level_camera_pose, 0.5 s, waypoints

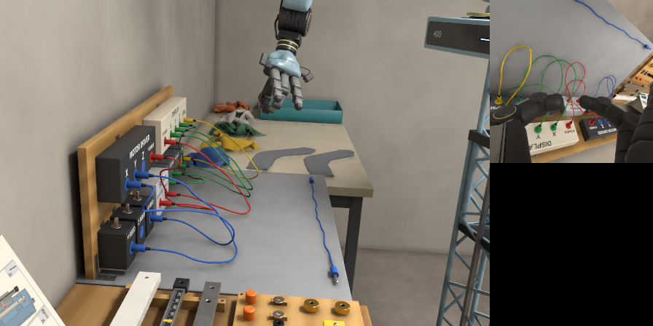R 76 288 1394, -24 88 -40, 32 -31 -89, 23, tips 0 -24 157, 30 125 157, 0 22 160, -30 125 157. Base. Camera 529, 1 30 95, 100 -4 0
R519572599476588460532469411023t500500500i500500500m500500500r500500500 B500500500

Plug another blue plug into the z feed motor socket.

R538584555483591463570485430024m500500499r500499500
